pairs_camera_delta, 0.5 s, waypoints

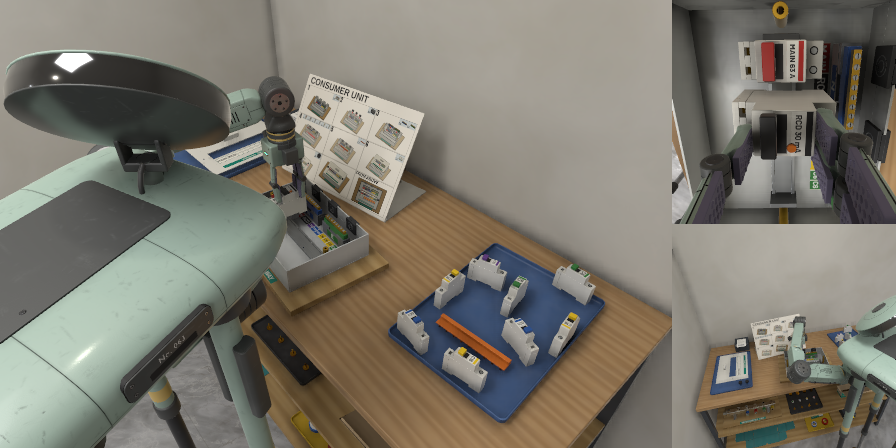R -117 -81 1187, 4 78 63, 85 -36 39, 44. Base. Camera 829, -4 -78 -63

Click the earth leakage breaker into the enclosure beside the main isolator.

position x=-3 y=+14 z=+15 rotation rx=+0.0 ry=-0.6 rz=-0.1 grip=-9 | base forward=+0 left=+0 turn_left=+0.0
